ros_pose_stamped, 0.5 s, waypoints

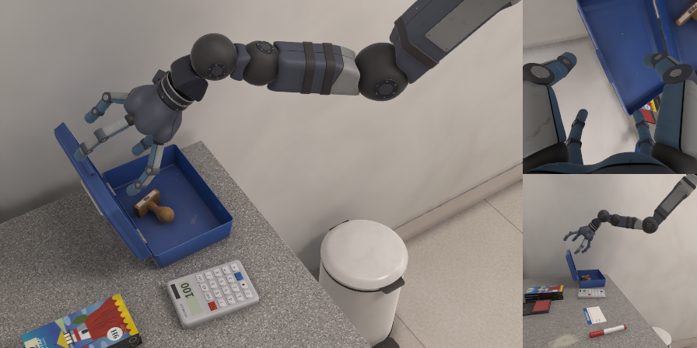R 509 -406 259, 58 -42 -70, 13 89 -43, 129, tips 0 -70 147, 70 0 147, 0 74 147, -70 0 147. Base. Camera 924 397 1100, -48 -50 -72, -72 69 0
pose: {position: {x: 0.5086, y: -0.4057, z: 0.2586}, orientation: {x: -0.007, y: 0.921, z: -0.231, w: 0.314}}
gripper: {position: 0.1286}
thumb: {thumb_x: 0.0000, thumb_y: -0.0704, thumb_z: 0.1465}
index: {index_x: 0.0700, index_y: 0.0002, index_z: 0.1469}
middle: {middle_x: 0.0001, middle_y: 0.0742, middle_z: 0.1468}
ring: {ring_x: -0.0700, ring_y: -0.0004, ring_z: 0.1471}
base: {forward: 0.0000, left: 0.0000, turn_left: 0.000}

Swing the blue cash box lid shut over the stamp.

pose: {position: {x: 0.6146, y: -0.4111, z: 0.3081}, orientation: {x: 0.133, y: 0.896, z: -0.170, w: 0.388}}
gripper: {position: 0.1501}
thumb: {thumb_x: 0.0000, thumb_y: -0.0852, thumb_z: 0.1471}
index: {index_x: 0.0865, index_y: 0.0002, index_z: 0.1470}
middle: {middle_x: 0.0001, middle_y: 0.0853, middle_z: 0.1468}
ring: {ring_x: -0.0865, ring_y: -0.0004, ring_z: 0.1471}
base: {forward: 0.0000, left: 0.0001, turn_left: 0.000}
